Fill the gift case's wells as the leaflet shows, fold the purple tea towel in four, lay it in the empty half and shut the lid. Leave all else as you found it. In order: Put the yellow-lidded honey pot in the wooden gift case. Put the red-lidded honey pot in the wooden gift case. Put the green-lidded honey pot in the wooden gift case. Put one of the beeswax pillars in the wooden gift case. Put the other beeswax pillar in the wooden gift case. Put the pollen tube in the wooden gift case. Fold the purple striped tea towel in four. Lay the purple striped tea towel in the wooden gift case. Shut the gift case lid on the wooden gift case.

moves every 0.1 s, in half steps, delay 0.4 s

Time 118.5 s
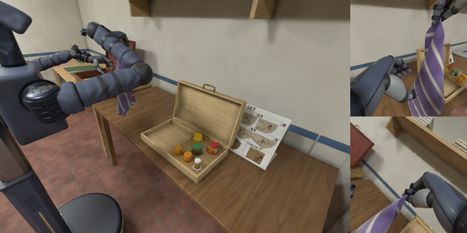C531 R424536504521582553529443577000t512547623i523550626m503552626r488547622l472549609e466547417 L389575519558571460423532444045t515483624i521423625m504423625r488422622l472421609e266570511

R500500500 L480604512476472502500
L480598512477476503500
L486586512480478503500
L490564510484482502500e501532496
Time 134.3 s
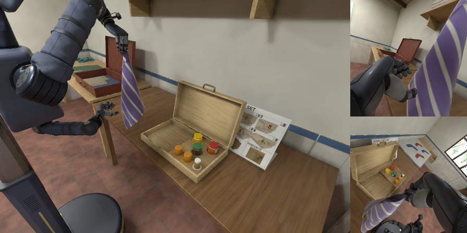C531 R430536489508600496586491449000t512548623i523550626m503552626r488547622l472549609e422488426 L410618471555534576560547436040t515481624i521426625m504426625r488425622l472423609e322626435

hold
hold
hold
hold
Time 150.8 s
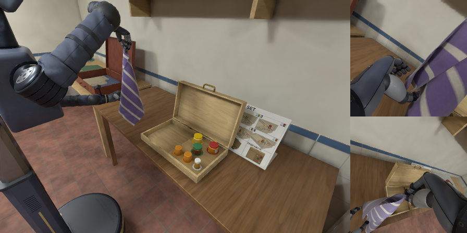C531 R429537504508600502598491516000t512548623i523549625m503552626r488547622l472549609e437498427 L419620515596526490486516402058t515490624i521417625m504416625r487416622l473414609e291613484

hold
hold
hold
hold
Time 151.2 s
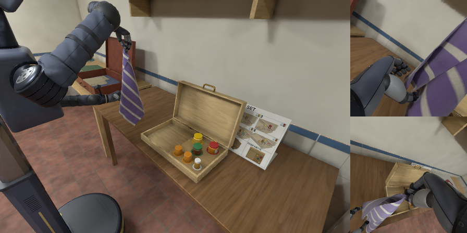C531 R429537504508600502598491516000t512548623i523549625m503552626r488547622l472549609e437498427 L419620515596526490486516402058t515490624i521417625m504416625r487416622l473414609e291613484

hold
hold
hold
L491498497e490494504
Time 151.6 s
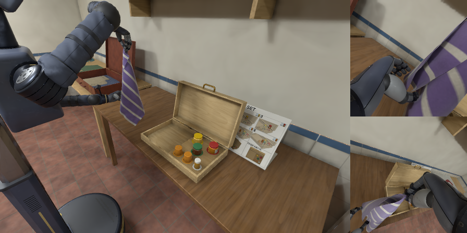C531 R429537504508600502598491516000t512548623i523549625m503552626r488547622l472549609e437498427 L419620515596526490486516402058t515490624i521417625m504416625r487416622l473414609e291613484

L480496495e479492502
L473494493e473492496
L474492492e473492496
L482488493e480492503
L490488496e487492507
L501486501
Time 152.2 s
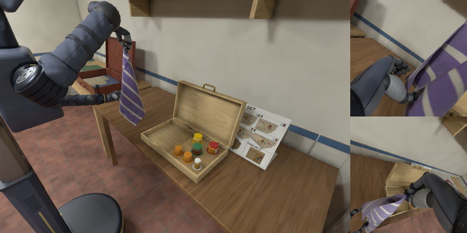C531 R429537504508600502598491516000t512548623i523549625m503552626r488547622l472549609e437498427 L416619515596526490486516402058t515490624i521417625m504416625r488416622l473414609e289612485

L510486507
L514492511
L516498515
L514500517
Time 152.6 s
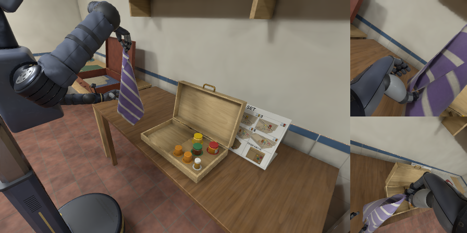C531 R429537504508600502598491516000t512548623i523549625m503552626r488547622l472549609e437498427 L413617514596526490486516402058t515490624i521417625m504416625r488416622l473414609e284611485

L514500517
L513500518
L510500515
L504500510
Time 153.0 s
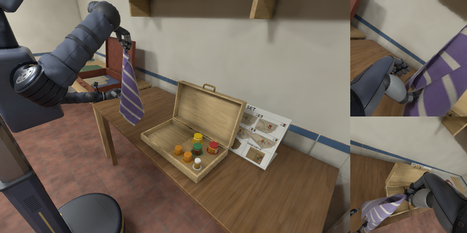C531 R429537504509600502598491516000t512548623i523549625m503552626r488547622l472549609e437498427 L416616517596526490486516402058t515490624i521417625m504416625r488416622l473414609e287610488

hold
hold
hold
hold
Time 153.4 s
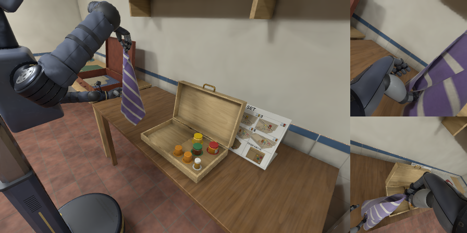C531 R429537504509600502598491516000t512548623i523549625m503552626r488547622l472549609e437498427 L419616520596526490486516402058t515490624i521417625m504416625r488416622l473414609e290610489

hold
hold
hold
hold
